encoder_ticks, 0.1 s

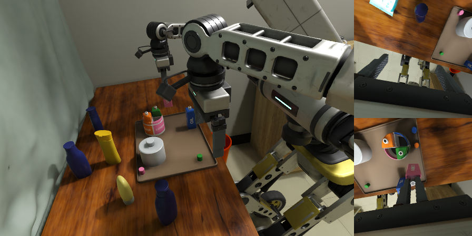R joints 140 61 -121 96 -67 102 33, 412 -347 205, 0 -1 -100, -4 -100 1, 12. L joints 142 28 -110 91 -45 97 -122, 387 115 282, 0 0 -100, 0 -100 0, 110. Torso joints 229. Base. Camera 505 464 585, -12 -81 -57, -97 22 -11
3638,2740,670,3136,1291,3205,2425,12,3664,2370,793,3088,1531,3150,655,110,229,0,0,2048

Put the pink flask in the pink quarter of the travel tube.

3667,2664,637,3062,1341,3204,2691,8,3664,2370,793,3087,1531,3150,654,110,229,0,0,2048
